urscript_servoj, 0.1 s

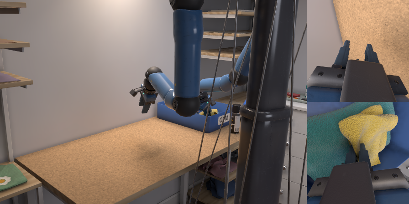R joints -5 23 54 -31 -73 -2, 585 -280 59, 14 -49 -86, 23 -83 51, 11. L joints -4 -10 117 -1 -72 -88, 490 193 184, 56 -1 -83, -83 4 -56, 39. Torso joints 776. Base. Camera -892 813 615, 87 -42 -26, -44 -90 1
servoj([-0.0927, 0.3979, 0.9445, -0.5478, -1.2782, -0.0357]) # right
rq_move(225) # right
servoj([-0.0690, -0.1818, 2.0363, -0.0249, -1.2632, -1.5411]) # left
rq_move(151) # left
set_torso([0.776])
set_base([0.000, 0.000, 0.0000])

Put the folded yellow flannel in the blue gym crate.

servoj([-0.1011, 0.4063, 0.9183, -0.5587, -1.2723, -0.0139]) # right
rq_move(233) # right
set_base([0.000, 0.000, 0.0002])
